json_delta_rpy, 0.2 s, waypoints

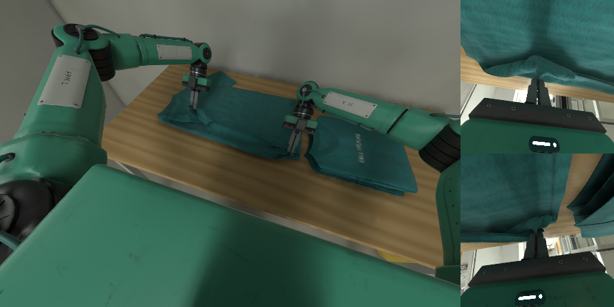R 517 -95 49, -72 1 -69, -2 -100 0, 3. L 596 352 75, -62 1 -79, -2 -100 0, 4. Base. Head 18 57. Camera 123 23 542, 51 17 -84, 31 -95 0

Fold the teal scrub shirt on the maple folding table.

{"right": {"position": {"x": 10.6, "y": -0.6, "z": -9.5}, "rotation": {"roll": -0.1, "pitch": 0.2, "yaw": -0.1}, "grip": 0.00}, "left": {"position": {"x": 27.2, "y": -0.9, "z": -25.1}, "rotation": {"roll": 0.2, "pitch": -0.6, "yaw": -0.1}, "grip": 0.00}, "base": {"forward": 0.0, "left": 0.2, "turn_left": 0.0}}
